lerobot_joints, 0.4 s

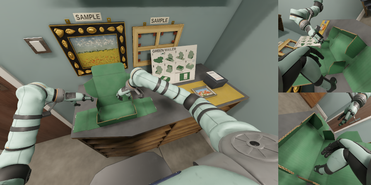R joints 50 36 -39 105 88 -91 6, 477 -63 108, 16 -11 -98, 23 97 -7, 34, tips 13 15 105, 18 61 106, 3 62 106. L joints 35 30 -6 99 109 -107 -26, 494 157 128, 24 -17 -96, 0 98 -17, 41, tips 13 -3 98, 13 -76 100, 5 -36 63. Torso joints 296. Base. Head -18 44. Camera 111 -25 564, 63 -22 -74, -31 -95 2
{"right_j1.pos": 50.5, "right_j2.pos": 36.0, "right_j3.pos": -39.4, "right_j4.pos": 104.7, "right_j5.pos": 88.3, "right_j6.pos": -90.5, "right_j7.pos": 6.4, "right_grip.pos": 43, "right_thumb_x.pos": 12.8, "right_thumb_y.pos": 14.8, "right_thumb_z.pos": 105.0, "right_index_x.pos": 17.5, "right_index_y.pos": 61.3, "right_index_z.pos": 105.6, "right_middle_x.pos": 3.3, "right_middle_y.pos": 62.3, "right_middle_z.pos": 105.5, "left_j1.pos": 35.2, "left_j2.pos": 29.8, "left_j3.pos": -6.2, "left_j4.pos": 99.1, "left_j5.pos": 108.7, "left_j6.pos": -107.4, "left_j7.pos": -25.5, "left_grip.pos": 51, "left_thumb_x.pos": 13.3, "left_thumb_y.pos": -2.7, "left_thumb_z.pos": 98.4, "left_index_x.pos": 12.7, "left_index_y.pos": -76.2, "left_index_z.pos": 99.6, "left_middle_x.pos": 5.2, "left_middle_y.pos": -36.4, "left_middle_z.pos": 62.8, "t1.pos": 296.2, "forward.pos": 0.0, "left.pos": 0.0, "turn_left.pos": 0.0, "pan.pos": -17.9, "tilt.pos": 43.7}

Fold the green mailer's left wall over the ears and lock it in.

{"right_j1.pos": 48.5, "right_j2.pos": 39.4, "right_j3.pos": -36.5, "right_j4.pos": 100.8, "right_j5.pos": 94.9, "right_j6.pos": -91.4, "right_j7.pos": -12.0, "right_grip.pos": 38, "right_thumb_x.pos": 12.8, "right_thumb_y.pos": 17.1, "right_thumb_z.pos": 105.0, "right_index_x.pos": 17.6, "right_index_y.pos": 60.3, "right_index_z.pos": 105.7, "right_middle_x.pos": 3.3, "right_middle_y.pos": 61.3, "right_middle_z.pos": 105.5, "left_j1.pos": 35.2, "left_j2.pos": 29.8, "left_j3.pos": -6.1, "left_j4.pos": 99.0, "left_j5.pos": 108.7, "left_j6.pos": -107.4, "left_j7.pos": -25.6, "left_grip.pos": 51, "left_thumb_x.pos": 13.2, "left_thumb_y.pos": -3.2, "left_thumb_z.pos": 97.5, "left_index_x.pos": 12.9, "left_index_y.pos": -75.9, "left_index_z.pos": 99.6, "left_middle_x.pos": 5.2, "left_middle_y.pos": -36.4, "left_middle_z.pos": 62.7, "t1.pos": 295.4, "forward.pos": 0.2, "left.pos": 0.1, "turn_left.pos": 0.0, "pan.pos": -17.9, "tilt.pos": 43.7}
